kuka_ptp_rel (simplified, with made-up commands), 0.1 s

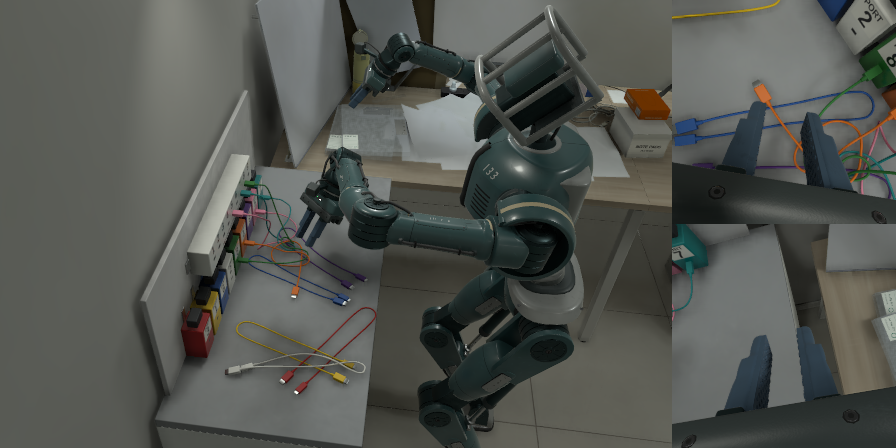R joints 35 79 -11 117 75 -86 28, 461 -409 261, 57 0 -82, 0 -100 1, 22. L joints 99 9 -105 89 70 -97 124, 524 62 145, 40 40 -82, 71 -70 0, 30. Torso joints 384. Base. Camera 318 1189 1175, 9 -75 -65, -99 -13 2

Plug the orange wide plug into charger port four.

R: PTP_REL {A1 0.28, A2 -0.11, A3 -0.05, A4 -0.07, A5 0.02, A6 -0.24, A7 -0.05}
L: PTP_REL {A1 -0.21, A2 0.31, A3 -1.08, A4 -0.73, A5 1.17, A6 -0.41, A7 3.05}
SET_torso({t1 -1.0})
